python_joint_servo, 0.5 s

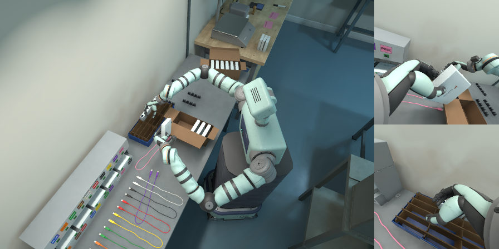R joints 76 67 -61 94 80 -64 110, 639 -219 165, 19 54 -82, 88 -47 -11, 33, tips 12 17 105, 20 62 106, 5 62 105. L joints 64 35 -30 93 101 -65 78, 548 -25 257, -31 -86 -41, -95 30 10, 18, tips 13 -25 104, 20 -55 105, 6 -55 105. Torso joints 238. Base. Camera 492 697 1348, -6 -58 -81, -100 5 3
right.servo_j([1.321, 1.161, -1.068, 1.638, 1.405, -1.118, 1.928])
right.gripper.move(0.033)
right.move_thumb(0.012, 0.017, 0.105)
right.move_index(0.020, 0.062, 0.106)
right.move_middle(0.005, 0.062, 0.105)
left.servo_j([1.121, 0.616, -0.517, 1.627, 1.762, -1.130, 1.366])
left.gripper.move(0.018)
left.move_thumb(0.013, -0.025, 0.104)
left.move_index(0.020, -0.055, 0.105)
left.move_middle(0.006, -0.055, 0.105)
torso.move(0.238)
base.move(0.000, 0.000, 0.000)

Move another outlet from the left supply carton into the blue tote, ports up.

right.servo_j([1.175, 1.197, -0.937, 1.807, 1.260, -0.839, 2.096])
right.move_thumb(0.012, 0.016, 0.105)
right.move_index(0.020, 0.062, 0.105)
left.servo_j([0.969, 0.548, -0.342, 1.454, 1.948, -1.036, 1.171])
left.gripper.move(0.003)
left.move_thumb(0.014, -0.037, 0.100)
left.move_index(0.019, -0.049, 0.104)
left.move_middle(0.005, -0.049, 0.102)
torso.move(0.237)
